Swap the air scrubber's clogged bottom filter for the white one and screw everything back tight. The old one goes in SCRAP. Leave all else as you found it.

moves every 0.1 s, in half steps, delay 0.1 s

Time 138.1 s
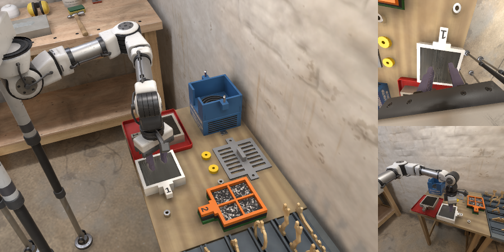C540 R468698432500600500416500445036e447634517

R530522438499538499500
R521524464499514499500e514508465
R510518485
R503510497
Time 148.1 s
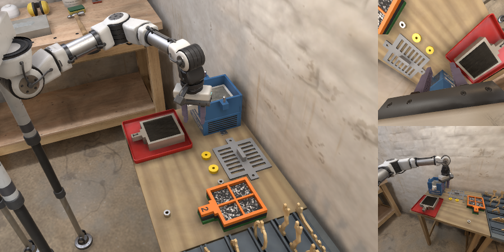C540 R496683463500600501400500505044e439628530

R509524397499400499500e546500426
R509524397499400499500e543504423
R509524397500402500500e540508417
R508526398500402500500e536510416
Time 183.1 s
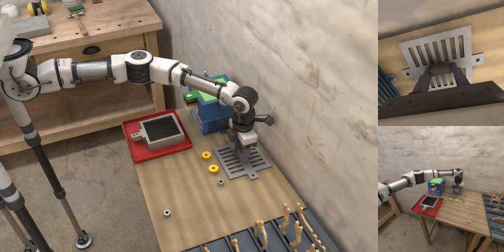C540 R533712457500600500532500405049e453646499

R500456500
R500426500
R500406500
R500396500e497440500
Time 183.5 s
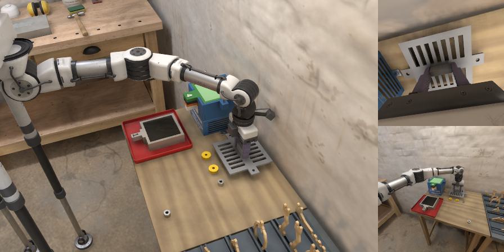C540 R533701457500600500532500405049e453640500

R500394503
R498392507
R495398513
R488414534
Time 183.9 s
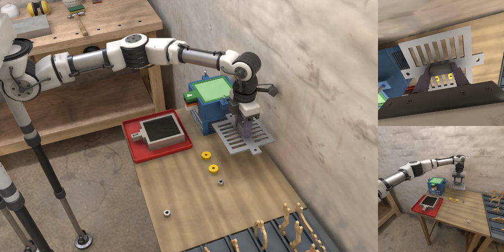C540 R533679458500600500532500405049e452628499

R479434556e481462549
R473458579e472470572
R467476593
R465490600
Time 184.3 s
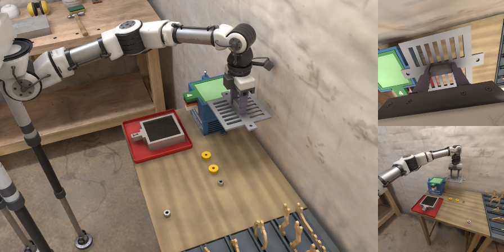C540 R528667471500600500532500405049e447622513

R464494601
R462494600e453496578
R464494598e452492571
R465496597e455496563
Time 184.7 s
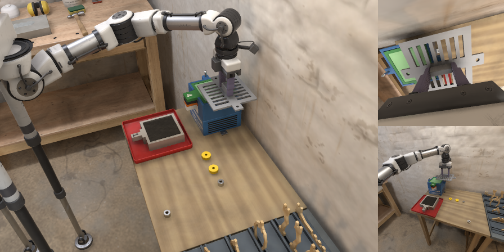C540 R521665493500600500532500405049e437622530

R467502590e456502556
R476512567e465506542
R486516541
R494514517
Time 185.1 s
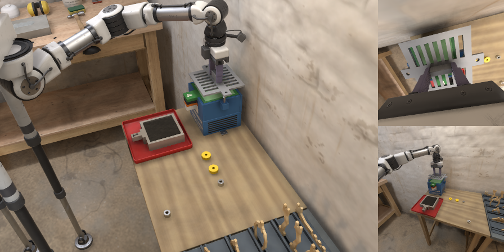C540 R515667509500600500532500405049e430623539

R498510504
hold
R500502500
hold
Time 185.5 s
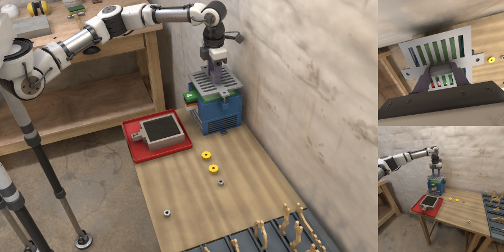C540 R514669511500600500532500405049e430624540

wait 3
R499500501
R499504501
R500508500
R500510500
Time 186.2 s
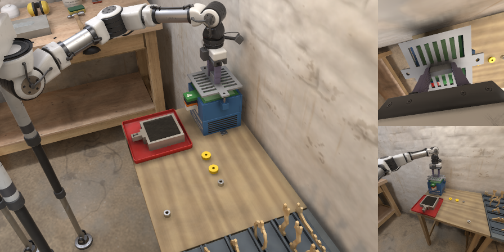C540 R514670511500600500532500405049e430624540

R500510500
R500510500
R500510500
R500510500
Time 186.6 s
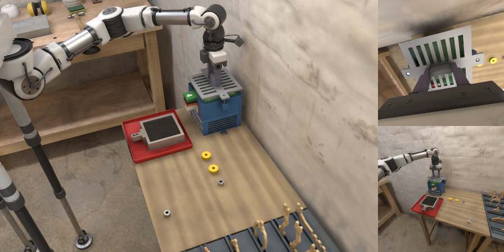C540 R514672511500600500532500405049e430626540

R500510500
R500510500
R500510500
R500508500
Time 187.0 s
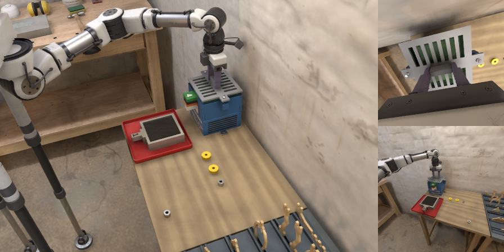C540 R514674511500600500532500405049e430627541

R499508499
R499510499
R500510500
R500508500
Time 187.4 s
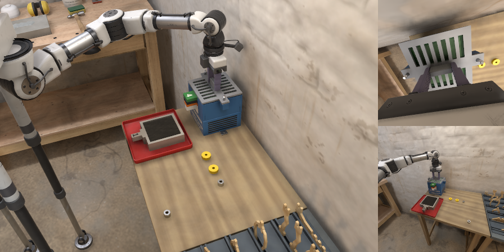C540 R514676511500600500532500405049e429628541

hold
hold
R500502500500500500514
hold
hold
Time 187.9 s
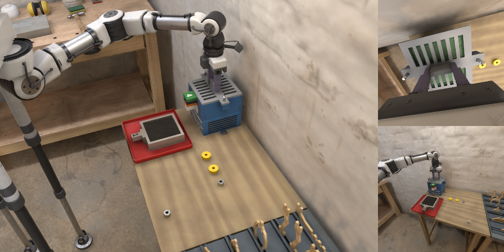C540 R514677511500600500532500405052e429628541

hold
hold
hold
R500488500
R500466500e497480497
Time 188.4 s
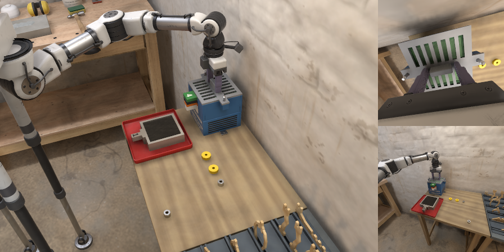C540 R514676511500600500532500405063e429628541

R497446494e499464493
R493434481
R485448459
R473484431
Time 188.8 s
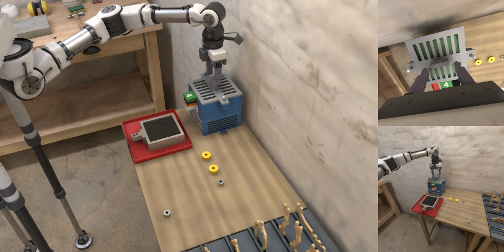C540 R513665508500600500532500405063e430621539

R467520413500500500472
R465538406e507512496
R465544406e513514490
R464544404e513512488
